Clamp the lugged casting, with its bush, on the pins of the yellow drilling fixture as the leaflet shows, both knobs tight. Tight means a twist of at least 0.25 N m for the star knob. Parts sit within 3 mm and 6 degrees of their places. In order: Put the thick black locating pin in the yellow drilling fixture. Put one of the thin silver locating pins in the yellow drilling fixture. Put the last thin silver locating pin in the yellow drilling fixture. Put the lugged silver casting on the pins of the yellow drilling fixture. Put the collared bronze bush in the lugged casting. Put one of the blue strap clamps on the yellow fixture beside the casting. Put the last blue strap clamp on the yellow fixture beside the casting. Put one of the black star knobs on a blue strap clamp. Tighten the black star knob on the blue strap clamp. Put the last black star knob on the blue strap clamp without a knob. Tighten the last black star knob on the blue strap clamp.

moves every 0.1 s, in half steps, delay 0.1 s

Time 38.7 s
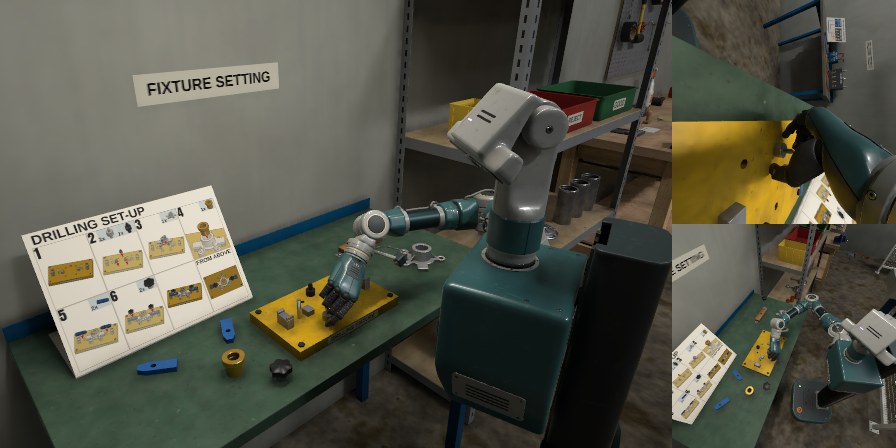C524 R498659476445583501499501400028t515517624i515578625m506543573r490540565l479539559e598615521

R500468500t501517497i501484498m500500497r500500497l500500497
R504446505500502500500t501516497i501484497m500500497l501500497
R511436529500512500500t499492501i499505501m500500502r500500502l500500502
R523442565500522500500m500500502r500500502l500500502
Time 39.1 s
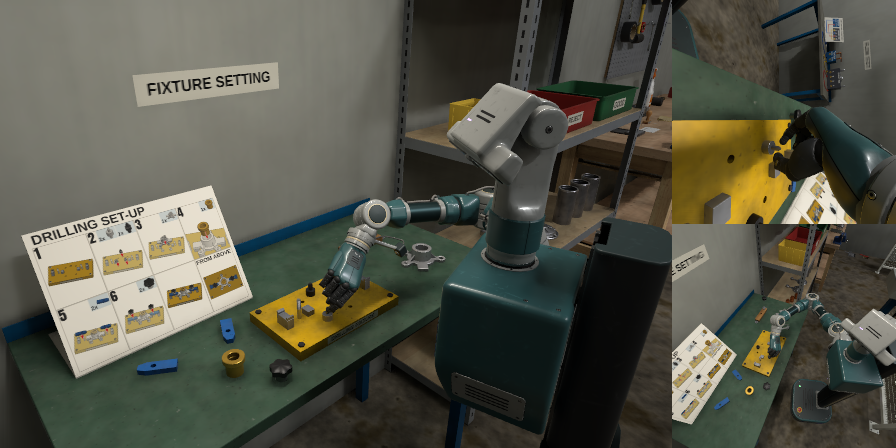C524 R498651477445583502498501400003t516535622i516562623m506543571r490540563l479539557e599613521

R533454595500532500500m500500502r500500502
R536468613500536500500m500500501r500500501l500500501
R537478617500538500500
R537484617500540500500m500500501
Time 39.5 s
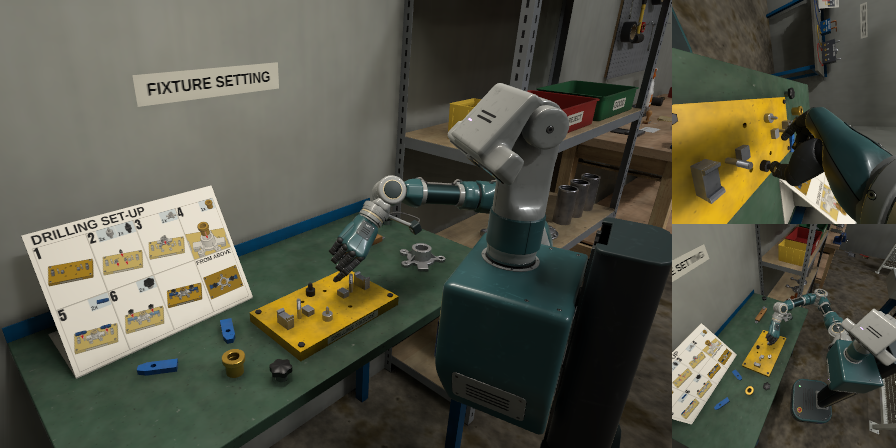C524 R505642499447583515475501403023t515520624i515574626m506543573r490540566l479539559e612607519

R537488617501540502500
R538492619501540502500
R536492620500540500500
R536494620500540500500
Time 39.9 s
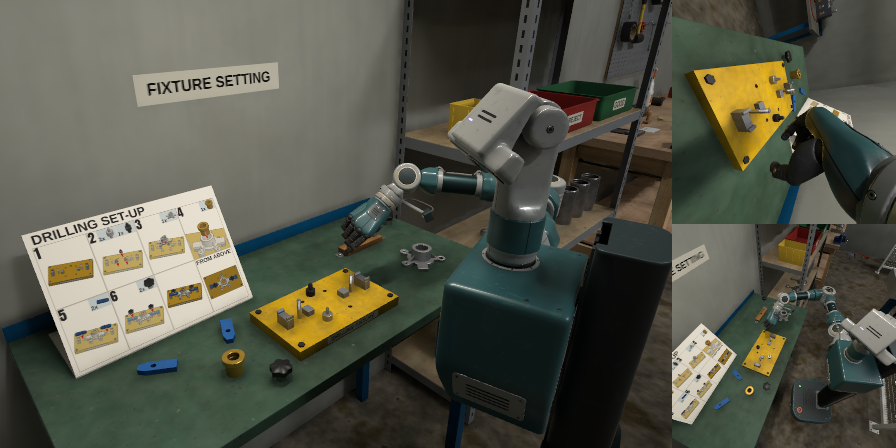C524 R513640525453583529448501414024t514519624i515574626m506543574r490540566l478539560e623601514

R537498617500540500500
R537498617500540500500
R536500620502540499500
R536504620502540499500
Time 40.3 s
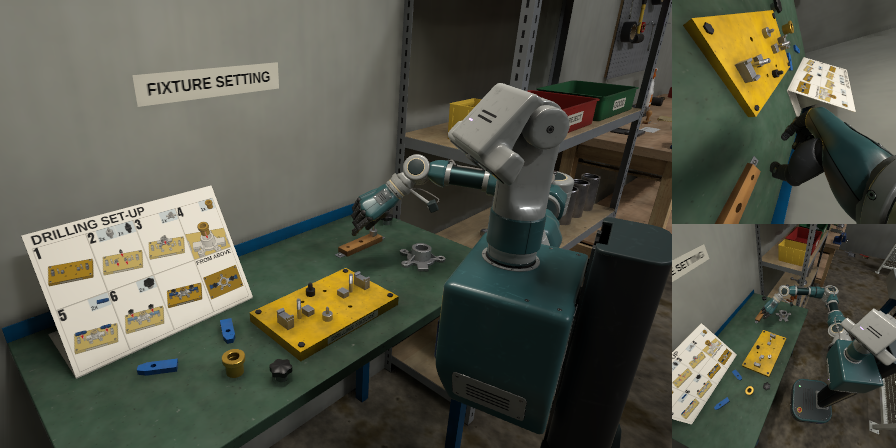C524 R521640551463583541426500433024t514519624i515574626m506543574r490540566l478539560e626599512

R535510615501540502500
R535516611501538502500
R530522597502534499500
R521530576502526499500
